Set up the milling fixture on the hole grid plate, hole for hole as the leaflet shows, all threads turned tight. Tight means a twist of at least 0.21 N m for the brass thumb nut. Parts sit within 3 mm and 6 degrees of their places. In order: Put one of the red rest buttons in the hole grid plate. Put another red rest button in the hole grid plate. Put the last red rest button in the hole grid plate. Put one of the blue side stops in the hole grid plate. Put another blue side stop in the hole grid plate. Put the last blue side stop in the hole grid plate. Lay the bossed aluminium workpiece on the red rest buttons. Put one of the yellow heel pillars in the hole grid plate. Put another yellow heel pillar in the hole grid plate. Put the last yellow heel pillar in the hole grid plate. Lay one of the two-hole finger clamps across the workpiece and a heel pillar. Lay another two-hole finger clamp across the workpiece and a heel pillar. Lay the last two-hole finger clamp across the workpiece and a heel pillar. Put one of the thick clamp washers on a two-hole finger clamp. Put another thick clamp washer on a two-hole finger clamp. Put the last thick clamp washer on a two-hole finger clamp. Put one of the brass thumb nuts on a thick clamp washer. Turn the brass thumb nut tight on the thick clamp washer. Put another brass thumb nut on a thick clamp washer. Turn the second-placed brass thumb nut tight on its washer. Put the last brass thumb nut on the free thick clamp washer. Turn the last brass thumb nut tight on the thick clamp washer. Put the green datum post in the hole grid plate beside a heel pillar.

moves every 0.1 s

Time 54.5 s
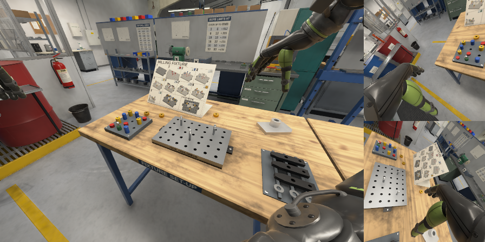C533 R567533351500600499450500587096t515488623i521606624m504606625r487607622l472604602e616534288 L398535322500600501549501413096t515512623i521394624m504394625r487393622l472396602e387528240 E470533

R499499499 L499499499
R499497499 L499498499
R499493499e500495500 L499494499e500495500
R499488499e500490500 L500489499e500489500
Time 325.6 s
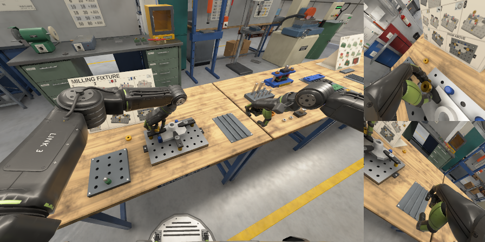C546 R582606349499600500456500590021t516521606i517572608m506544574r490540566l479539560e631553261 L471624355500600500599500512034t515478624i524429625m507428625r490460566l478461559e438557313 E499546

hold
hold
hold
L499498499500503500500t500495500i500504500m500505500
L499498499500507500500i500505500
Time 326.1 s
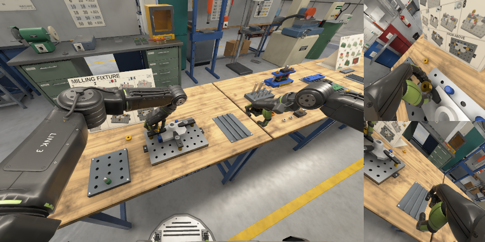C546 R582606349499600500456500590021t516521606i517572608m506544574r490540566l479539560e631553261 L471624355500600500599500510033t515477624i524429625m507429625r490460566l478461559e437557313 E499546

L499499499500517500500t500495500m500505500
L499499499500529500500t500496500i500505500m499500500e487490498
L499499498500540500500t500497499i500501500m500502499
L499499498499548500500t500491498i499503499m500505498r500500498l501500498e472483493
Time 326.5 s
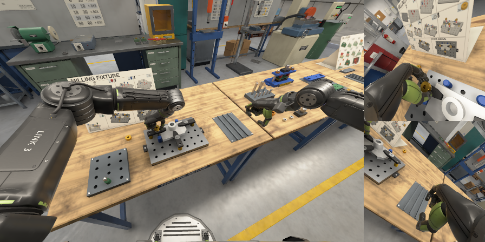C546 R582605349499600500456500590021t516521606i517572608m506544574r490540566l479539560e631553261 L471623355500600501595501469026t517474625i524434626m506431625r490460566l478461559e431552312 E499546

L499499498499551500500t499486496i499504498m500507497r500500497
L499499498500552499500i499505498l501499497
L498499498500553499500t498486496i499505499m500508498r500500497e458490483
L498498498500553500500r500500497l501500498
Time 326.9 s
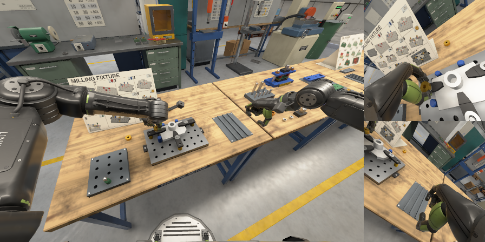C546 R582605349499600500456500590021t516521606i517572608m506544574r490540566l479539560e631553262 L472623355500600500544500410024t517472624i524435625m506432625r490460563l479460557e415546307 E499546

L497499498499553500500l500500498e461495479
L497499499499551499500r500500497l500500498
L497499499500545499500e476494483
L497499499500539499500t497487496r500499497l500499498e488488489
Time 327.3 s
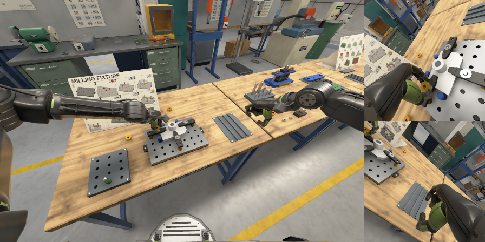C546 R582606349499600500456500590021t516521606i517572608m506544574r490540566l479539560e631553262 L472623354499600500470500405024t517472624i524434625m507432625r490460560l479460554e401544299 E499546

L497499499500535499500
L497499500500530499500
L497499501500525499500r500499498l500499498
L497499501500523500500e495513499
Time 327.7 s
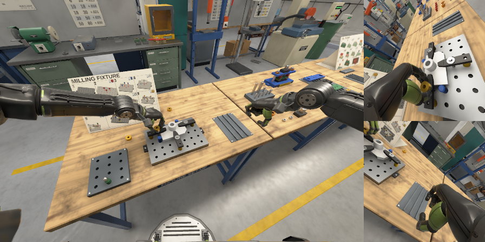C546 R582606349499600500456500590021t516521606i517572608m506544574r490540566l479539560e631553262 L471623354500600500430500428024t516472624i523435625m507432625r490459558l478459552e399540296 E499546

L497499501500523500500e490529498
L497499501499525499500r499499499e491540499
L497499501499530499500e496544502
L498499501500534499500e506543506
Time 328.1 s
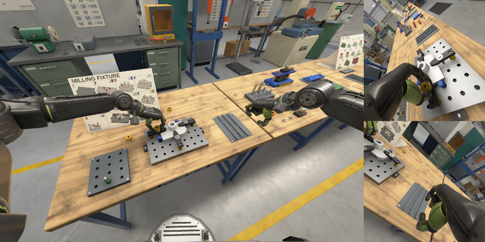C546 R582605349499600500456500590021t516521606i517572608m506544574r490540566l479539560e631553262 L471623354499600500408499461024t516473624i523435625m507432625r490458556l478458551e396555296 E499546

L498499501500539500500e516540510
L497499501499547500500
L497500501499551499500
L498499501499552499500t496487496r500499500
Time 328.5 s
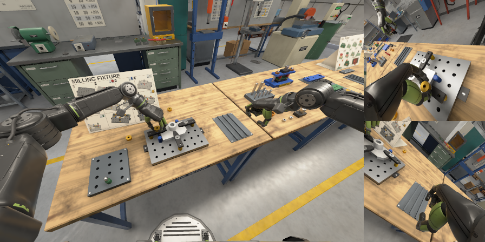C546 R582606349499600500456500590021t516521606i517572608m506544574r490540566l479539560e631553262 L471624354500600501404500528024t516472624i524434625m507432625r490458556l478458551e407568303 E499546

L499499501499549500500e553497525
L499499501500543500500
L500498500500530500500
L500498500500514500500
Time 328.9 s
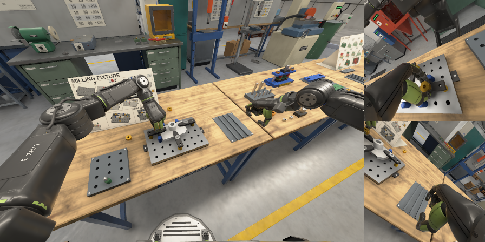C546 R582605349499600500456500590021t516521606i517572608m506544574r490540566l479539560e631553262 L470623354500600500438500579024t515472624i524434625m507432626r490457556l478458551e425566311 E499546

Le509495504
hold
hold
hold
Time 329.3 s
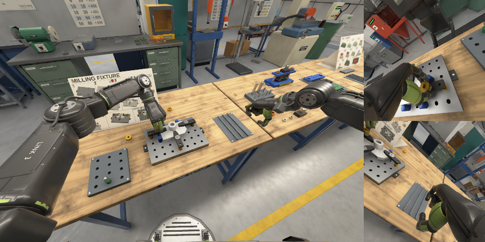C546 R582605349499600500456500590021t516521606i517572608m506544574r490540566l479539560e631553262 L470624354500600500441500581024t515472624i524434625m507432626r490457556l478458551e426565311 E499546

L500498500500496500500t499494499i500503500m500505499
L500498500500492500500t499500500i500501500m500501500
L500499499500482500500t500502500i500498500m500498500
L500499499500471500500t500504500i499496500m500497500
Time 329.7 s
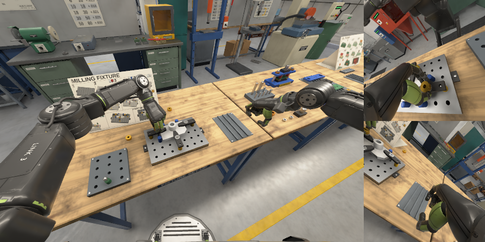C546 R582606349499600500456500590021t516521606i517572608m506544574r490540566l479539560e631553262 L470623354500600500431499572027t515474624i524433626m507431626r490457556l478458551e422566310 E499546

L500499499500461500500
L499499498500453500500t500502500e456498480
L499499498500450500500
L500498498501451499500
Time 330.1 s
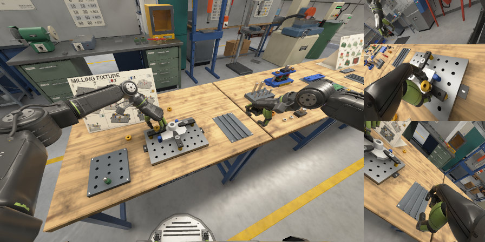C546 R582606349499600500456500590021t516521606i517572608m506544574r490540566l479539560e631553261 L471623354498600500401498514032t515476624i523430626m507428626r490457556l478458551e404565301 E499546

L501499498501456499500e473487482
L500499499500462499500e482479487
Re499501503 L500499499500465499500i500499499r500502503l501502502
L500499500501467500500t500501500r500502506l500501503
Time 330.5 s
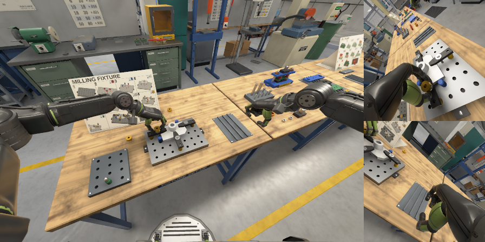C546 R582606349499600500456499590021t516521606i517572608m506544574r490540566l479539560e631554262 L471624355500600500411500455032t515476624i523430625m507428626r490458557l478459551e395558295 E499546

L500500498500469500500i501499500m499500499r500501504l501502506
L501497498500470500500r500500503e498500499
Re500498500 L500500498500467500500r500500502l500500502e500514500
L499500500501463500500r500500502l500500502
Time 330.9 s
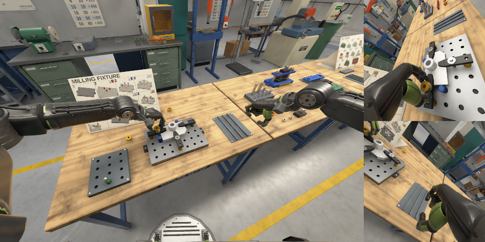C546 R582606349499600500456500590021t516521606i517572608m506544574r490540566l479539560e631553262 L471624354500600499441499419033t515477624i524429625m506428625r490459562l479460557e394557294 E499546

L499499500501461500500r500500502
L500497500501456500500r500500502
L500498500501452501500r500500502l500500501
L501499500500450501500e536504524
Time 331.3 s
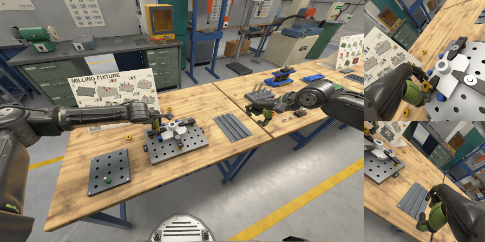C546 R582605349499600500456500590021t516521606i517572608m506544574r490540566l479539560e631553262 L472623354500600500503500400033t515477624i524429625m506428625r490459564l478461558e401561300 E499546

L500499501500450501500r500500501l501500501
L499499500500450501500r500501501
L499500499500450501500e543510518
L499500499500450501500e545496517
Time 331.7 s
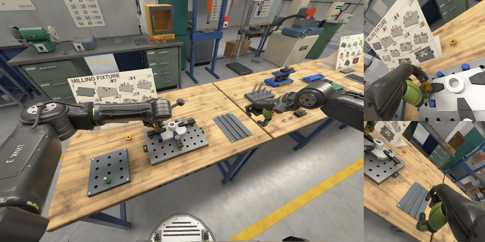C546 R582606349499600500456500590021t516521606i517572608m506544574r490540566l479539560e631553262 L471624355501600501571500429034t515477624i524429625m506428625r490460566l479461559e418564308 E499546

L499500498500450501500e545480515
L498498499500450501500e542481511
L498497499500452500500e537489508
L498498499500457500500e530494505
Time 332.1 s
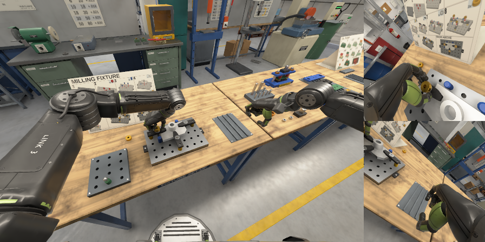C546 R582606349499600500456500590021t516521606i517572608m506544574r490540566l479539560e631553262 L471624355500600500600500497034t515477624i524429625m506428625r490460566l479461559e435557313 E499546

L498498499500466500500e524495503
L499498499500482500500
L499499499
hold
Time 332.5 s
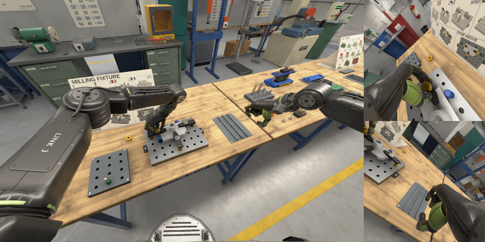C546 R582607349499600500456500590021t516521606i517572608m506544574r490540566l479539560e631553261 L471625355500600500596500529034t515477624i524429625m506428625r490460566l479461559e441557314 E499546

hold
hold
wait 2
L498499499
hold
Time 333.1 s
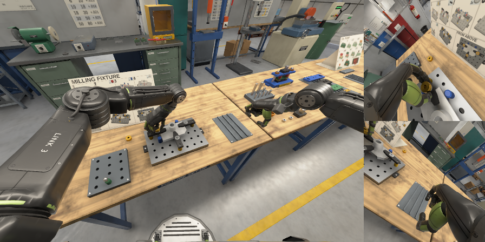C546 R582607349499600500456500590021t516521606i517572608m506544574r490540566l479539560e631553261 L471625355500600500596500528034t515477624i524429625m506428625r490460566l479461559e440557314 E499546

hold
L499499498500503500500t500499500i500503500m500502500
L500499498500507500500t500496500i500505500m500505500
L500499499500517499500i500505500
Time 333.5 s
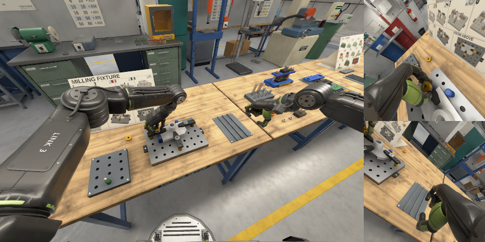C546 R582607349499600500456500590021t516521606i517572608m506544574r490540566l479539560e631553261 L471625355500600500598500520029t515475624i524432625m506431625r490460566l479461559e440556314 E499546

L499499499500528499500t500496500i500505500m500505500e487488498
L499499498500539500500t500499500i499501500m500501500
L499499498500546500500t501494499i499503499m500502499r500500499l500500499
L500499499500548500500t501488497i499505498m500504498r500500497l500500497e473484493
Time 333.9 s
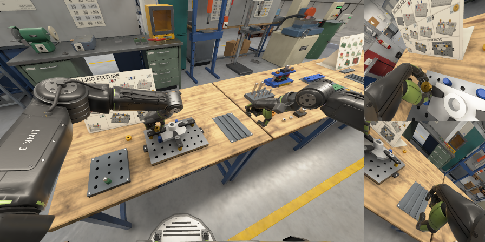C546 R582606349499600500456500590021t516521606i517572608m506544574r490540566l479539560e631553262 L471624355500600500591500459026t516475624i524434625m506433625r490460565l479461559e431550312 E499546

L500499499500549500500t500486497i499506498m500505498
L499498498500549500500t500486496i499507498m500506498r500500497
L499498498499549499500r500500497l501499498e465490486
L498499499499549499500t499487496l501499498
